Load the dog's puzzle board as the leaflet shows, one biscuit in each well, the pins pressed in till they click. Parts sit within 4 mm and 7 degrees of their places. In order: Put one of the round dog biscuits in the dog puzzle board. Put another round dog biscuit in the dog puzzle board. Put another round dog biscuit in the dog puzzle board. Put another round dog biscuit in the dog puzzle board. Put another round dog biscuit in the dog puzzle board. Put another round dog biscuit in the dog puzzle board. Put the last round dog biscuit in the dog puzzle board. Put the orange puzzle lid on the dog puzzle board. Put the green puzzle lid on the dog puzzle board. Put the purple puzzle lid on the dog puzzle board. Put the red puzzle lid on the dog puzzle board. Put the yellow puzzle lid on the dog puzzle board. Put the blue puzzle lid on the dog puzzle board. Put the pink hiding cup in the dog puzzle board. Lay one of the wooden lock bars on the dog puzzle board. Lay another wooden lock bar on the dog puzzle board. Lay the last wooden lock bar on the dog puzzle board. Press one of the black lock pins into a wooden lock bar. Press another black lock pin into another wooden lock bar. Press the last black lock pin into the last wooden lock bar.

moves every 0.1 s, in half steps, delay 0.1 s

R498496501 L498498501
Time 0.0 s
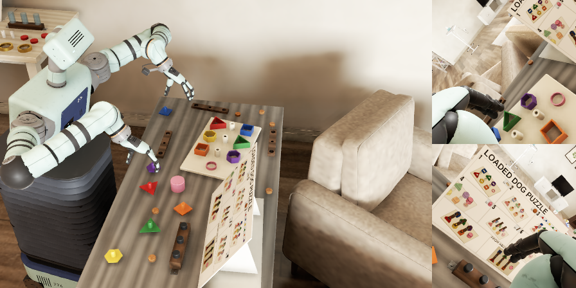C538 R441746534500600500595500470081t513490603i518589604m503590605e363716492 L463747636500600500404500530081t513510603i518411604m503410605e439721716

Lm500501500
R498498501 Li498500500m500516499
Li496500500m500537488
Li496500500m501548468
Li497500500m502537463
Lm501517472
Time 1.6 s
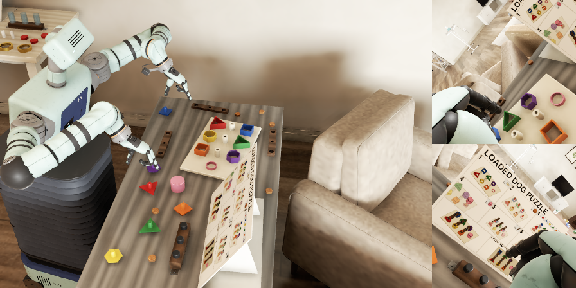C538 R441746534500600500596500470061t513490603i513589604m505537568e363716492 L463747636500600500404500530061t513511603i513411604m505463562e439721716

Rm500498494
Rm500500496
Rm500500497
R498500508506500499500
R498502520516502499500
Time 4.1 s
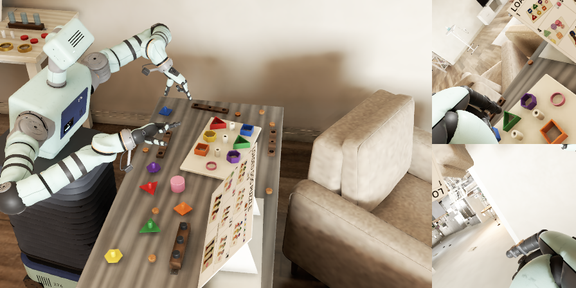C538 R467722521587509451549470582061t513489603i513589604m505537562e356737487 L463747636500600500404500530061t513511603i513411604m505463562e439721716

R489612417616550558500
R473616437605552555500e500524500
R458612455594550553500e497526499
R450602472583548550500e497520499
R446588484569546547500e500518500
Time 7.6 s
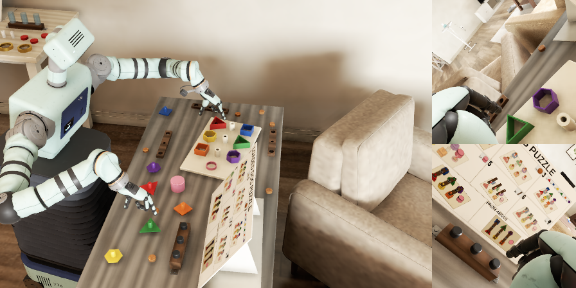C538 R440772509500600500596500471061t513489603i513589604m505537562e351745486 L496772638500600500405500530061t513511603i513411604m505463562e444757707

hold
hold
hold
L498496501
L497494502
hold
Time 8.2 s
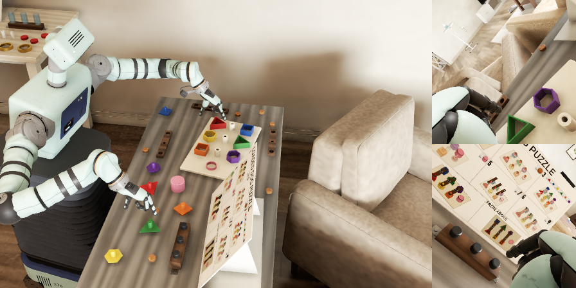C538 R440772509500600500596500471061t513489603i513589604m505537562e351745486 L496772638500600500405500530061t513511603i513411604m505463562e444757707

hold
hold
B500500495
B502499483
B503498468
B504497454
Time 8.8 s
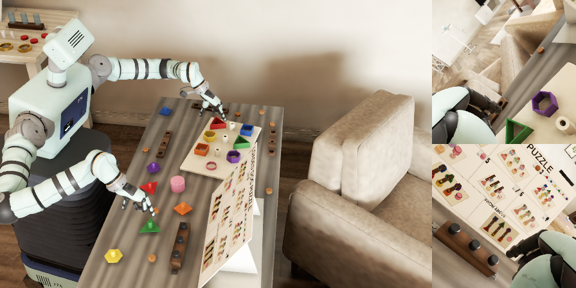C538 R436771505500600500594500467061t513489603i513589604m505537562e344745485 L497772632500600499406500534061t513511603i513411604m505463562e448757701

B505497444
B505496436
B505496431
B506496431
B506496435
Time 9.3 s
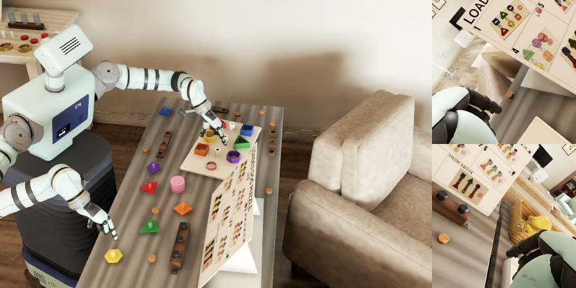C538 R407772482500600500584500446061t513489603i513589604m505537562e312745484 L496772591500600500416500555061t513511603i513411604m505463562e465757668

B505497441
B504497451
B503498464
B502499479
hold
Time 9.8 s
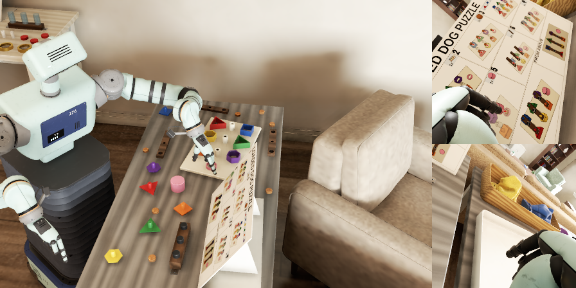C538 R381772469500600500573500431061t513489603i513589604m505537562e290745488 L488772560500600500428500569061t513511603i513411604m505463562e472757645

hold
hold
hold
hold
R498498501
R501508502e501494497 L500510500e507494503
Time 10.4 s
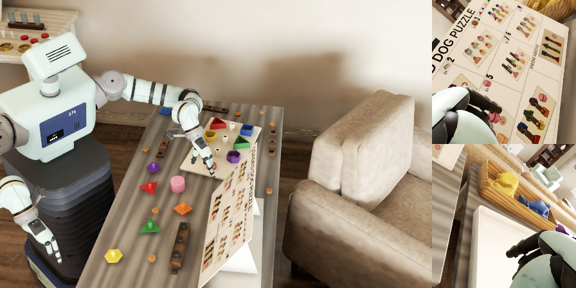C538 R380772468500600500572500431061t513489603i513589604m505537562e291745488 L488772559500600500428500570061t513511603i513411604m505463562e472757644

R501526502501500502500e499492494 L500528500501500502500e515490509
R500540500e499502494 L501540502e521498511
R500538500e499510494 L501538502e520506509
R498524501e498508497 L499526503e516502507
R495504503499500498500e497498499 L499504506499500498500e510488508
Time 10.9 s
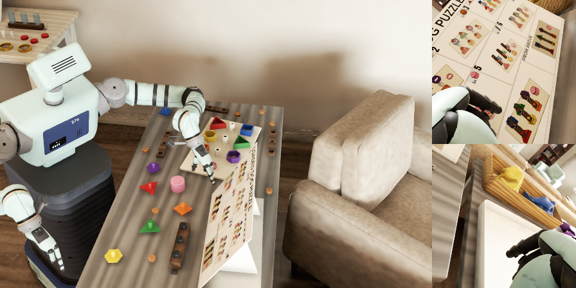C538 R381781468499600500572501431061t513489603i513589604m505537562e289745487 L489782559499600501428499569061t513511603i513411604m505463562e477756648

R494492506e498496501 L497490507e504486502
R496492505499500498500 L496490505
hold
hold
L500500500
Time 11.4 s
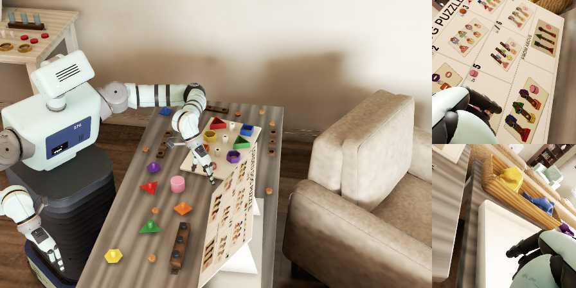C538 R380781469500600500572500431061t513489603i513589604m505537562e289744487 L488781559500600500428500570061t513511603i513411604m505463562e477754649

Le500518493
Le499540487
Le496556479
Le494562475
Le493554476
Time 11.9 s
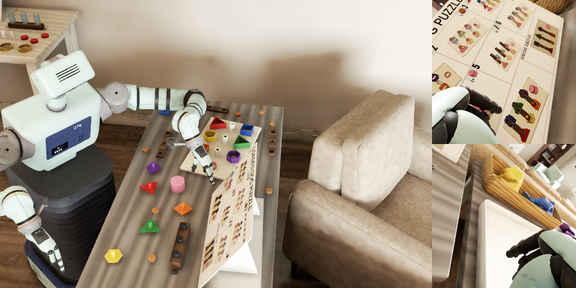C538 R380781469500600500572500431061t513489603i513589604m505537562e289744487 L488781559500600500428500570061t513511603i513411604m505463562e476764645

hold
hold
hold
hold
hold
